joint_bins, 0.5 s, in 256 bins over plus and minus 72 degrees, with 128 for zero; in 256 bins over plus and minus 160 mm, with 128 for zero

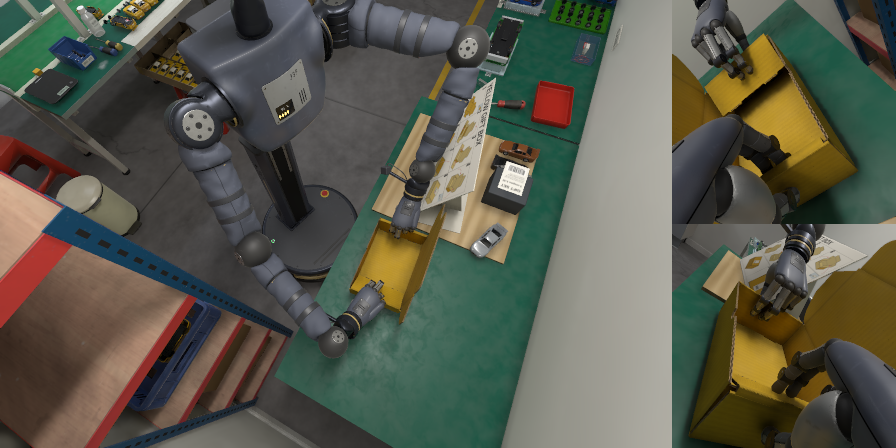R joints 34 16 -11 52 80 -93 -96, 544 -161 861, -4 39 -92, -5 92 39, 33, tips 15 24 124, 24 69 125, 6 75 125, -10 40 66, -21 39 59. L joints 92 24 -144 98 -40 -6 128, 463 63 847, 2 -5 -100, -35 93 -5, 3, tips 15 -39 122, 23 -57 125, 4 -57 124, -10 -43 56, -22 -42 51. Torso joints 792. Base. Camera 648 -331 1815, -32 25 -91, 72 70 -6

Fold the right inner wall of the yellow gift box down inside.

152 122 118 81 124 118 95 30 128 132 128 128 125 128 128 126 128 128 128 124 129 129 126 128 128 128 128 128 128 128 0 128 128 128 128 128 128 128 128 128 128 128 128 128 128 128 128 128 128 128
